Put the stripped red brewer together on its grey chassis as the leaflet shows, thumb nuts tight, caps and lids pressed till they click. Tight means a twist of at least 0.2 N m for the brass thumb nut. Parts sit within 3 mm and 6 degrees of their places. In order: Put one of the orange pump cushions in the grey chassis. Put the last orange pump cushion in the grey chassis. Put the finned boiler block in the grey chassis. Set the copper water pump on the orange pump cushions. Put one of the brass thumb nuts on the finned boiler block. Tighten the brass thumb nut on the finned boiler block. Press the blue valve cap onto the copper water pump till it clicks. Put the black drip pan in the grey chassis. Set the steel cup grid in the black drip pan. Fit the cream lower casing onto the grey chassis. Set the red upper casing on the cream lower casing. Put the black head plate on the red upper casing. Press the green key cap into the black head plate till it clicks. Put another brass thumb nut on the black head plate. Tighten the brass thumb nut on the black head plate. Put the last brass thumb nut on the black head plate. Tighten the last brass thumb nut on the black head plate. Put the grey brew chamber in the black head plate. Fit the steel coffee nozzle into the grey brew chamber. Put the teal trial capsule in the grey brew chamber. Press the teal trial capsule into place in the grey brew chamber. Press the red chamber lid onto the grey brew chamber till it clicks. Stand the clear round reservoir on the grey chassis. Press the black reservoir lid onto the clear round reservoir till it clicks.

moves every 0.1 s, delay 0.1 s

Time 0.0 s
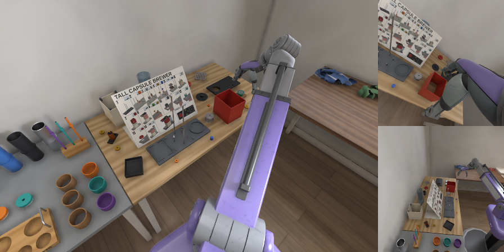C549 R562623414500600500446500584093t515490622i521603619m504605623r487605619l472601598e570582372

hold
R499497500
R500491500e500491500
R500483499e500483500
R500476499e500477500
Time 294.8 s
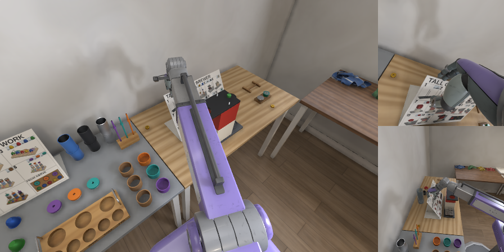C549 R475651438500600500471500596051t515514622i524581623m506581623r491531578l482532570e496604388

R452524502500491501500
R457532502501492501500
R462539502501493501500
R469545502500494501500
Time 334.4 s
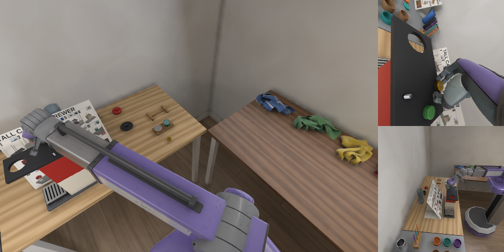C549 R360652362492593535400493495029t514524621i525568622m506569623r492528566l483531558e414608340

R503499503499447501500t502513497i498496499m500493498r499501504l500501506
R502498504499447501500t502518495i499492499m500490497r500499496l501500497
R503498504499447501500t501512496i499494499m500493497l502500496
R502498504499448500500t500507499i500497500m500495499r500499496l502500496
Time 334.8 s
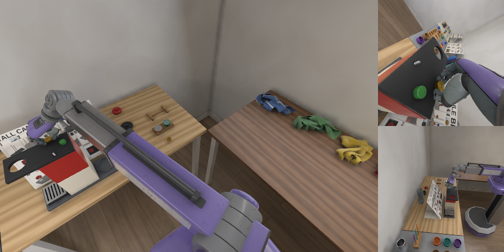C549 R360652362470593519432493427020t516531620i523566622m506566622r492530573l482531565e410608363

R501498504499448500500t499497501i500502500m501500500r500499496l501500496
R501498504499452500500t499495502i500504501m501501501l500500498
R501498503499469499500t499496501r500501500l500500503
R501499501499488499500i500501500r500501503l500500506
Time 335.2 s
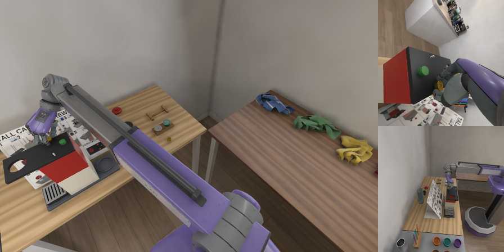C549 R360652362464593497490493401024t516529621i523568623m506567623r492529569l483531561e397608376

R502499500m500501500r500501505l500501505
Rt500499500m500502500l500501504
Rt500502500i500499500m500497500r499502505l500501505
Rt500505500i500497500m500494500
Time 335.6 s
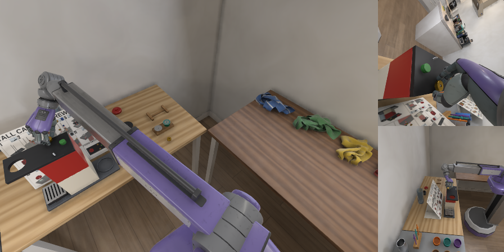C549 R360652363465593493500492400027t515526622i523569623m506569623r492530575l482532567e393608379

Rl500501503
Rt500504500i500496500m500499499
R501499500500503500500t500502499i500499500m500496498r500500499
R502499499500514500500t500506498i500498500m499493498r500499497l500500499
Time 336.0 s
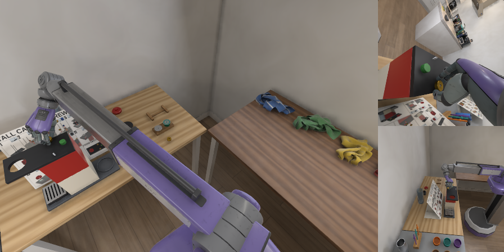C549 R360652363465593493500492400022t515529622i524567623m507567624r491532579l482532570e393608379

R502499498500527500500t501510497i499496499m499491498r500499496l501499496
R502498497500539500500t501509498m500493498r500499496
R502498497500548500500t504510497m500493497r500499496l502499496
R502499496500551501500t504510497i499495499m500493497r500499496l502500496
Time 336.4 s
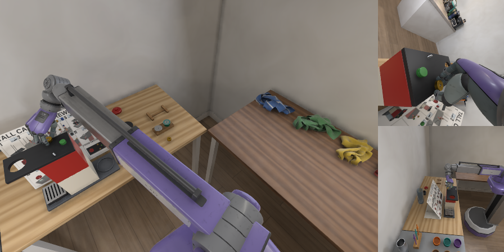C549 R360652362467594508457492410020t513531622i523567623m506565624r491531575l483531566e407608367

R501499496500552501500t504511497m499492497r500499496l501500496
R500499496501552501500i499494499r500499496l501499496
R500499497501553501500t505510497r500499496l500499496
R499499497501552501500r500499496
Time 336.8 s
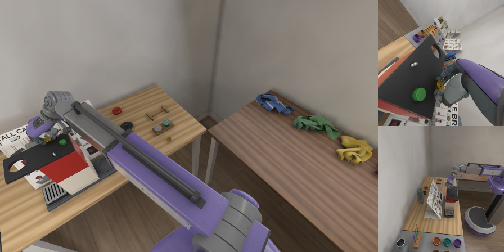C549 R360652362482594529406493465020t513531621i523567623m506565623r491529571l484531561e414608344

R499499498501552501500r500499496l500500498
R498499498501552501500t505509497r500500496l500501498
R497499499501552501500i499493498r500500496
R497499500501552500500
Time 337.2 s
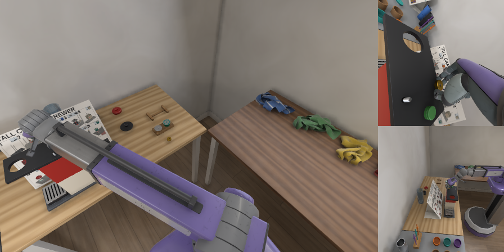C549 R359652362507594533408492540020t514532621i523567623m506565623r492529567l483531557e404608326

R497499500501552500500t505510497r500500497
R498499501501552500500
R498499502501553499500
R498499503501553499500
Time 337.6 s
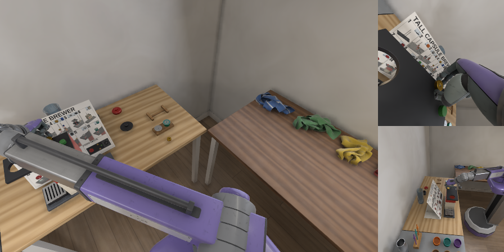C549 R359652362527594519461492592020t514531621i523567622m506565623r492529565l483531556e380608321

R499499503501549499500
R499499502500531499500
R500499501500512499500
Rt506512497i500495500m500494498
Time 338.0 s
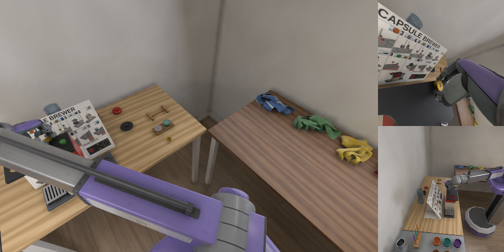C549 R359652362534594502514492599020t513530621i523566622m506564623r492529565l483531556e366607325

hold
Rt504509497i500496499m500496498
Rt501503499i499499499m500498499r500500499
R500499500500498500500t500499500i499500499m499500500r500500499
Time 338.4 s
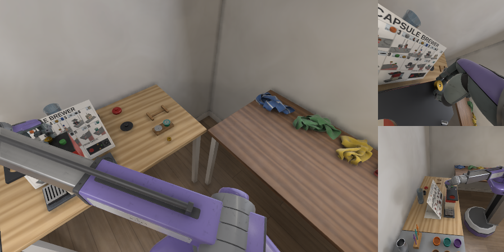C549 R359652362534594502516492598020t514530622i524566623m506564623r492529565l483531556e365608326

R501499499500486500500i500501500m500501500r499500500
R502499498500473500500t500499500i500501500r499500500
R503499497501461500500i500502500m500501500r500500499
R504500497501452500500t500498500i500502500m500502500r500500499
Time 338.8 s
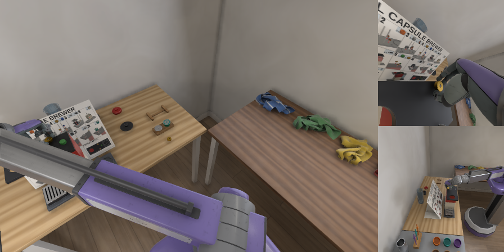C549 R359652362533594511490493599023t514528622i523567622m506566623r491529565l483531556e375608321

R505500497500448501500i500501500
R505499498500448501500i500499500
R506499499500448501500i500498500
R506499499500448502500i500498500
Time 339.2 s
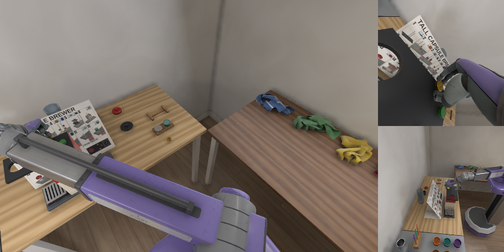C549 R359652362518594531424493565025t514527621i523568622m506568623r492529565l483531556e400608323

R506499501500448502500t500498500i500498500
R505499502500448502500m500499500
R505499503500448501500
R505499503499448501500i500498500
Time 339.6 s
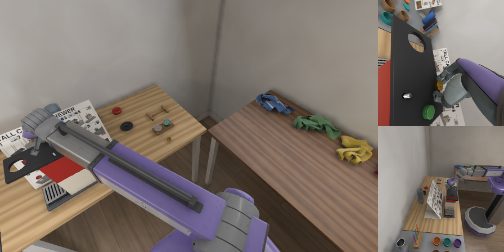C549 R359652362495594535400493504026t514526621i523567623m506568623r492529565l483531556e412608335

R504499503499448501500i500497499
R503499504499448501500t500501500
R502499504499446501500i499497499
R502499504499446500500
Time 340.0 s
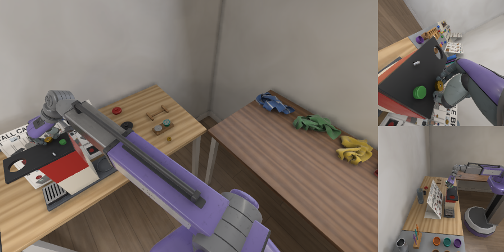C549 R360652362472593523425493435026t514526621i523566622m506568624r492529565l483531556e413608357

R502499504499447499500t500500501
R501499505499452499500i500498500
R501499504498469499500
hold
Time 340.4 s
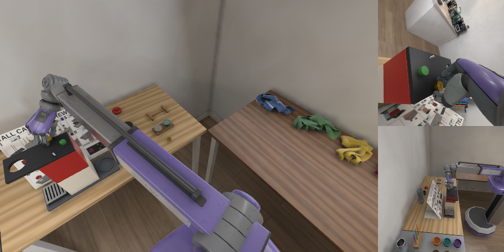C549 R360652362464593498490493401025t514527622i523566622m506567623r492529565l483531556e397608376

R502498500
R502498500500500500500t500500499i500496499
hold
Rt501502500i500501500m501497499r500503513l499501514
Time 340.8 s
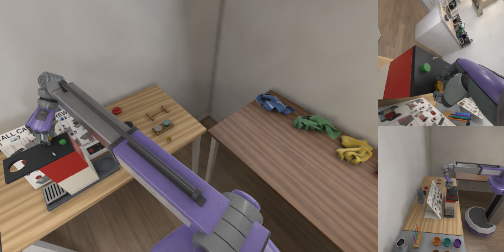C549 R360652363465593493500492400025t514527622i523566622m506567623r492529565l483531556e394608379

Rt501504501i500503501m501495500
Ri500503501m500499500
Rt501505500m500499499l500501504
R502499500500503500500t501504498i500498499m500495498r500500499l501500501
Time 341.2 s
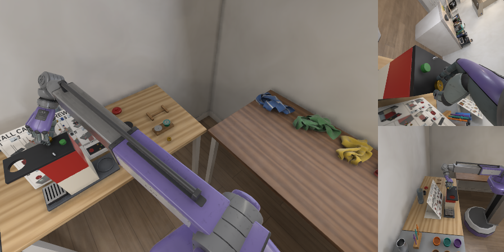C549 R360652363465593493500492400023t514530622i524570623m506567624r492532578l482532570e394608379

R502499499500514500500t501507497i500495499m500492497r500499496l501500497
R502499497500526500500t501504498i500497499m500493498l502499496
R502499497500539500500t501505499i500497500m500493498r500499496l502499496
R502499496500548500500t503508498r500499496l501499496
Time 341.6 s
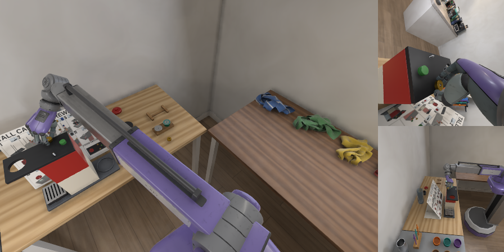C549 R360652362465594502473492404021t513531621i524567623m507566623r492531575l483531567e399608375

R502499496500551501500t503508498i499497500m499493498r500499496l501499496
R501499497500552501500t504510497i499496499m499492497r500499496l501499496
R500499497500552501500r500499496l501500496
R499499497501553501500r500499496
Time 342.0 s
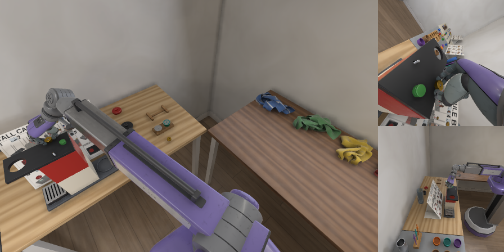C549 R360652362479594527410492456020t513532621i524567623m506566623r492529570l484530561e414608350

R499499497501552501500r500499496l500500498
R498499498501552501500r500499496l500500498
R498499498501552501500
R497499499501552500500i499495499r500500497l500501499
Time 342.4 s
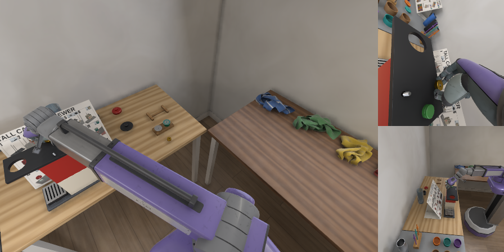C549 R359652362503594533405493530020t514532621i524567623m506566623r492528566l483530558e408608329

R497499500501552500500
R497499501502553500500
R498499502502553500500r500501497
R498499503501553500500
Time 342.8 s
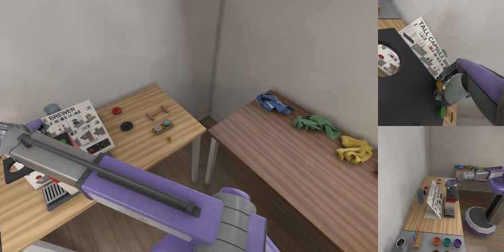C549 R359652362524594524445492583020t514531621i524567623m506565623r492528565l483531557e393608321

R498499503500552499500
R499499503500549499500
R500499502501532499500
hold
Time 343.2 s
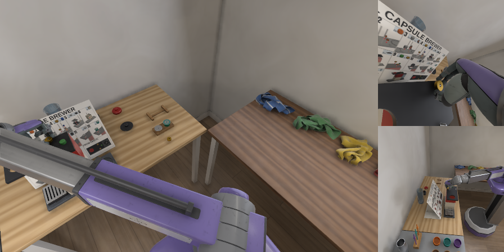C549 R359652362534594502514492599020t513530621i523566622m506565623r492529564l483531557e366607325

hold
hold
Rt503505499i500498500m500497499r500500499
R501499500500498500500t499500500i500499500m500499500r500500501l501500500
R501499499500487500500t500499500i500501500m500501500r499500500l499500500
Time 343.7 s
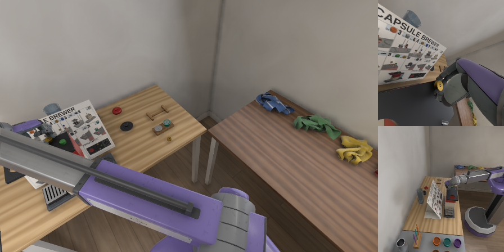C549 R359652362534594502515492598020t513530621i524566623m506565623r492529564l483531557e365608325

R502500498500473500500r500500499l499500500
R503500497501460500500t500499500i500502500m500501500r500500499l500500501
R504500497501452500500i500502500m500501500l501500500
R505500498500448501500t499498500i500501500m500501499
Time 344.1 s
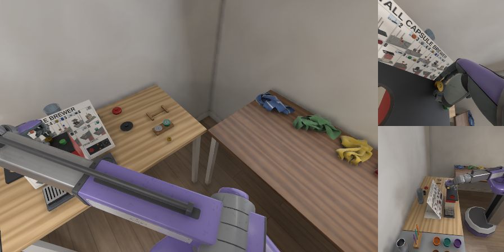C549 R358652362531594517472492596024t513529621i524567623m506567623r492529564l482531557e376608321

R506500498500447501500i500499500
R506499499501448501500
R505499500500448502500i500498500
R505499501500448502500
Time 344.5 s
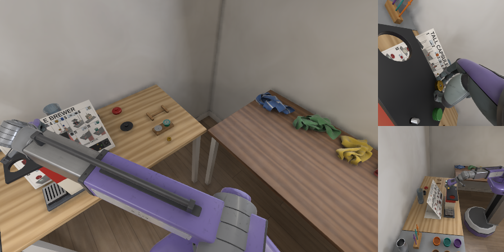C549 R359652362508594534409493540025t512528621i524568623m506568623r492529564l482531556e405608326

R506499502500449502500t501498500
R506499501499448501500i500495499
R505499503499447501500i500496499
R503499503499447501500t500500501m500499500
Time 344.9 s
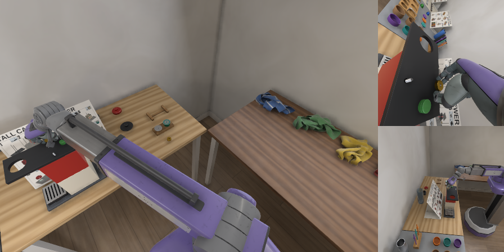C549 R360652362482593531406493467027t513526621i524567623m506569623r492529564l482531556e415608345

R503499504499447501500
R503499504499448500500t500501500
R502499505499447500500
R501499505499448500500
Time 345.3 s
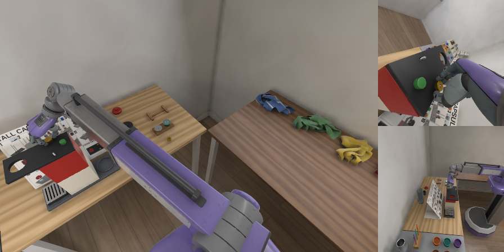C549 R360652362465593510455493411024t513527621i524566622m506568623r492529564l482531556e406608368

R501499505499451499500
R501499503499468499500
hold
R502499500499498499500
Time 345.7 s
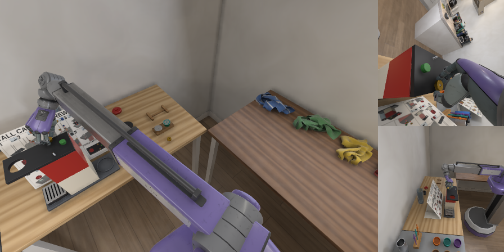C549 R360652363465593493500493400025t513527621i524567622m506568623r492529564l482531556e394608378

hold
Rt502500501i500502501m500499501r499502514l500501515
Rt502504501i500503501m500496501
Ri500503500m500495500
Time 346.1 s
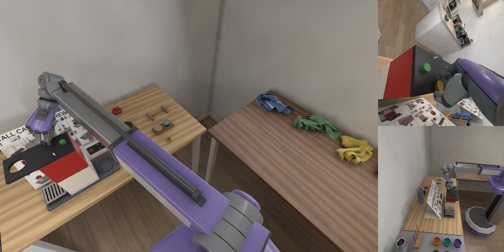C549 R360652363465594492500492400024t514528622i524568623m506567624r492530575l482531567e393608379

Rt501505500m500499499
R502499500500503500500t501503498i500495499m500496498r500500499l500501500
R502499499500514500500t501508497i499492499m500494497r500499496l501500498
R502499498500527500500t501505498i500495500m500494498l502499496
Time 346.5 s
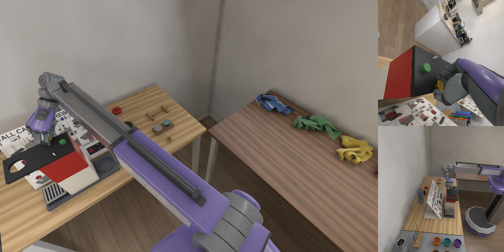C549 R360652363465594494496492400021t515531622i524567623m506567623r492531578l482532570e394608379

R502499497500539501500t501506498m500494498r500499496l502499496
R502499496500548501500t504508497r500499496l502499496
R501499496500552500500t504509497i499495499m500493498r500499496l501499496
R500500497500552500500t504510497r500499496l501499496
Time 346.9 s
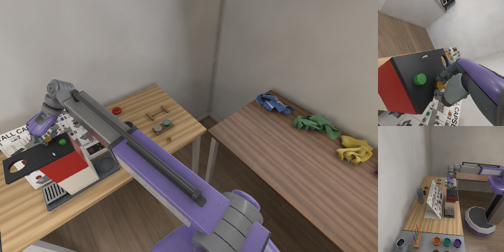C549 R360652362468594514441492420020t513531621i524566623m506566623r492530573l484530564e407608367

R500500497501553501500i499495499m500493498r500499496l501500497
R500500497501553501500r500499496l501500498
R499500497501553501500r500499496l500500498
R498500498501552501500
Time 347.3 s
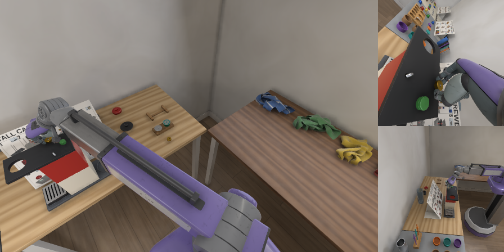C549 R359652362491594532401492493020t514531621i524566623m506566623r492528569l484530560e413608339

R498500499502551500500r500500496l500501499
R497500499502552500500
R497500500501553500500
R497500501501553500500r500500497l500501499
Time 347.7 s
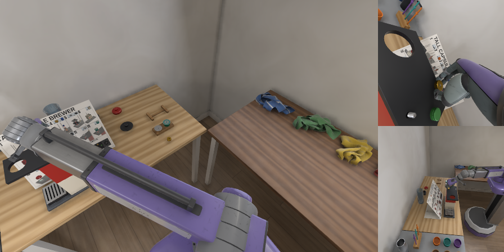C549 R359652362512594532417492556019t514531621i524566623m507566623r492528566l483530558e404608326

R498500502501552499500
R498500503501552499500
R499500503501553499500t505510498i499494499r500500498
R499500503500550499500
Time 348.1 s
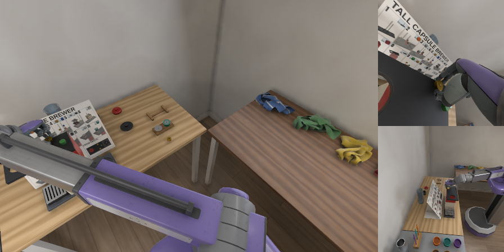C549 R359652362532594511488492599019t513531621i524565623m507565623r492528564l483531556e374608322

R500500502500532499500
Rt506510497
hold
R501500500
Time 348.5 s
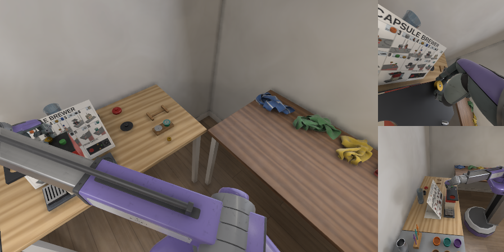C549 R359652362534594502516492598019t513530622i524565623m507565623r492528564l483531556e365608326

Rt505508498i499496499m499495498
Rt502503500i500499500m500498500r500500499
R501500500500498500500t500499500i500501500m500501500r500500501
R501500499500486500500r499500500
R502500498500473500500t500499500i500501500m500501500r500500499
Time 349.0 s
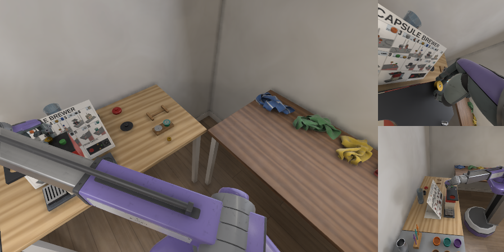C549 R358652362534594503512492599022t513529622i524566623m506566623r492528565l483531557e365607326

R504500497501461500500t500499500i500502500m500501500r500500499
R504501497501452500500t499497500i500503500m500503500
R505501497501448500500t499497500
R505500498500447501500t500496500
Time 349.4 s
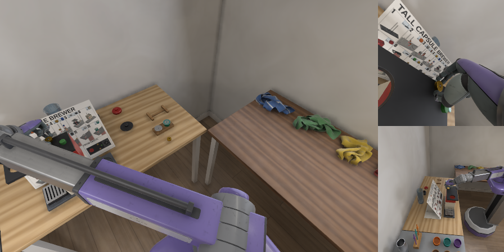C549 R359652362526594524446493584026t513528621i524569623m506569623r492528564l483531557e388608320

R506500499500447501500
R506500500500448501500
R505500501500448502500t500497501
R505500502500447502500
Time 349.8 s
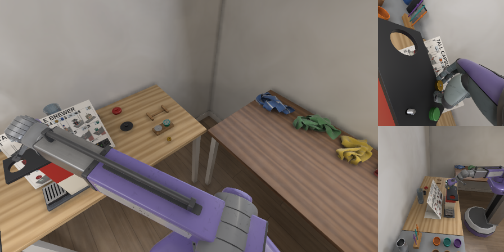C549 R359652362502594535403493524030t513526621i524572623m506570623r492528564l483531557e409608330

R505500502500447502500
R505500502499447501500t501498501i501495499
R504500503499447501500
R502500504499447501500t501499501i500498500
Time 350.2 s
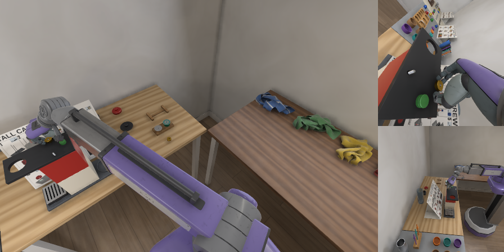C549 R360652362477594527413493450029t513525621i525568623m506570624r492528564l483531557e414608351

R501500504499446501500
R501500505499447500500i500501501
R501500505499447500500t501499501i500501500
R500500505499450500500i500501500
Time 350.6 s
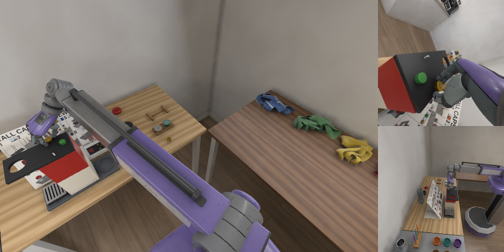C549 R360652362464593504473493404029t513525622i524569623m506570624r492528564l483531557e402608373

R500500503499469500500t501500500
R501500501499487499500t500502499
hold
hold
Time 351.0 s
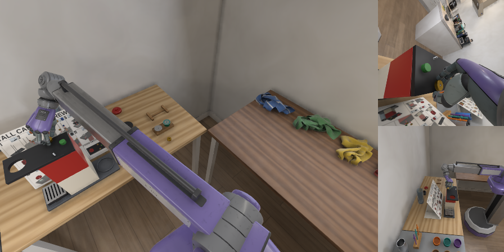C549 R360652363465593492501492400029t514526622i524569623m506570624r492528564l483531557e393608379

Rt501501500i500497499m500497499r499503514l499501514
R501500499500501500500t501504500i500494499m500493499
Ri500495500
R501499500500503500500t501504500m500500499
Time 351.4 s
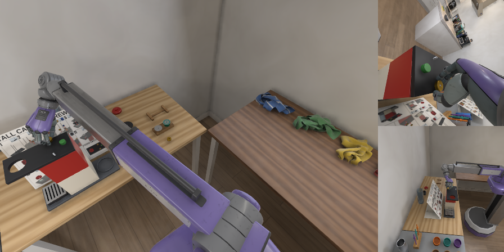C549 R360652363465594492500492400023t515528622i524567623m506567623r492531577l482532569e393608379

R502500500500513500500t500499500i500496500m500501500
R502500499501526501500t501503499i499498499m500496499r500500499
R502500497501540501500t501507498i499496499m500493499r500499496l501500498
R501500496500548500500t503513496i498495498m500491497l502499496
